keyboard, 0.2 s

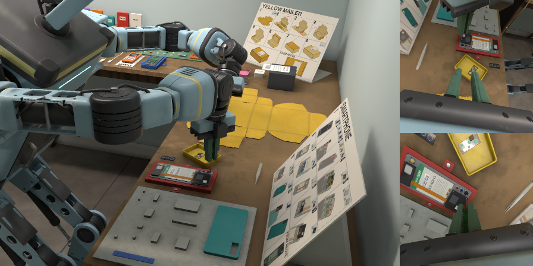R 56 597 972, 1 100 0, 86 -1 52, 8. L 77 550 1137, -21 70 -68, -95 1 30, 20. Base. Camera 676, 2 48 88, 100 -4 0

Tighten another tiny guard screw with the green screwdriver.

R> r1 q24 x8
